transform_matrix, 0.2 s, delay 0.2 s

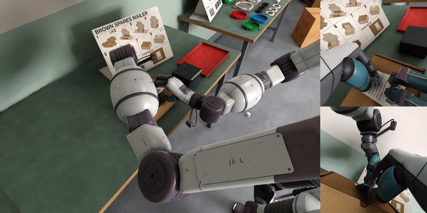R 646 36 902, 83 -1 -56, 56 -6 83, 19, tips 22 36 153, 30 76 154, 6 76 154. L 722 27 883, -28 -11 -95, -73 67 14, 0, tips 22 -48 153, 30 -62 154, 6 -57 150. Base. Camera 228 577 1540, 41 -54 -74, -80 -60 0
right matrix: 0.036 0.557 0.830 0.646 0.998 -0.057 -0.005 0.036 0.044 0.829 -0.558 0.902; gripper: 0.019; thumb: 0.022 0.036 0.153; index: 0.030 0.076 0.154; middle: 0.006 0.076 0.154
left matrix: -0.625 -0.728 -0.280 0.722 -0.733 0.671 -0.110 0.027 0.268 0.137 -0.954 0.883; gripper: 0.000; thumb: 0.022 -0.048 0.153; index: 0.030 -0.062 0.154; middle: 0.006 -0.057 0.150
base: 0.000 0.000 0.000

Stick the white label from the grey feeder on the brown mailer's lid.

right matrix: 0.035 0.559 0.829 0.622 0.998 -0.056 -0.004 0.037 0.044 0.827 -0.560 0.904; gripper: 0.020; thumb: 0.021 0.037 0.152; index: 0.030 0.077 0.154; middle: 0.006 0.077 0.155
left matrix: -0.624 -0.728 -0.282 0.721 -0.734 0.671 -0.108 0.029 0.268 0.140 -0.953 0.872; thumb: 0.023 -0.055 0.151; index: 0.030 -0.061 0.153; middle: 0.006 -0.062 0.153
